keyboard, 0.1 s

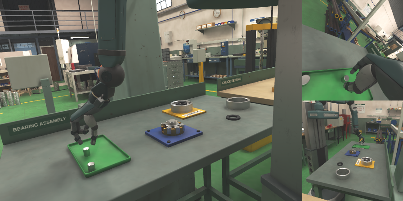R -235 262 622, 0 100 0, -97 0 24, 17, tips 16 24 124, 15 69 125, 6 43 74. Base. Camera 318, -2 23 97, 100 9 0

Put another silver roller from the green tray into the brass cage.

> a3 f6 w1
